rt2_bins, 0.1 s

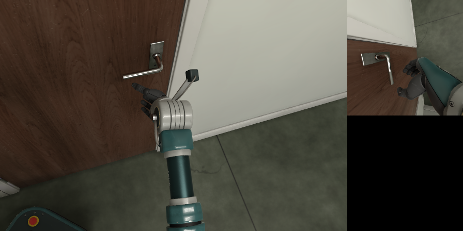R 583 -193 1047, 27 89 -38, 33 -45 -83, 48, tips 15 16 124, 21 78 125, 4 78 125, -12 79 122, -28 81 109. Camera 217 -373 1786, 42 9 -90, 44 -89 12

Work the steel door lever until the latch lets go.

0 131 128 126 137 133 118 128 128 128 128 128 128 128 128 128 128 128 128 128 128 128 128
